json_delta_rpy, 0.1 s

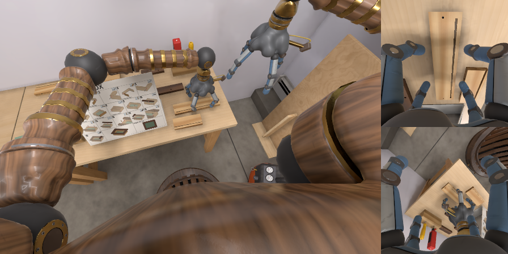R 478 -400 297, 0 0 -100, 0 100 0, 195, tips 0 -110 179, 109 0 179, 0 109 179, -109 0 179. L 556 -204 54, 0 0 -100, -71 -70 0, 120, tips 0 70 179, 69 0 179, 0 -69 179, -69 0 179. Base. Camera 95 -20 745, 41 -11 -91, -26 -97 0

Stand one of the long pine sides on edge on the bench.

{"left": {"position": {"x": -0.2, "y": 0.2, "z": -9.1}}}
